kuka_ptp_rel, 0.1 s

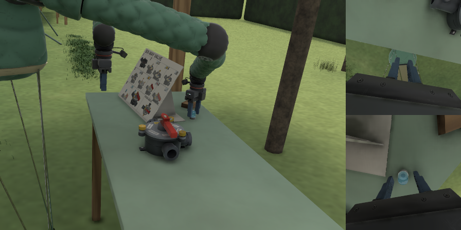R joints 75 30 -104 80 -100 67 -52, 847 -135 29, -1 0 -100, 96 27 -1, 54. L joints 82 21 -109 134 68 -79 -83, 410 -50 183, 0 -1 -100, -33 -94 1, 21. Torso joints 850. Base. Camera -204 -1248 596, 60 72 -36, 79 -61 9

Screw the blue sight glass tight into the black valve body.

R: PTP_REL {A1 -0.23, A2 -0.09, A3 -0.05, A4 -0.24, A5 -0.11, A6 -0.21, A7 -0.06}
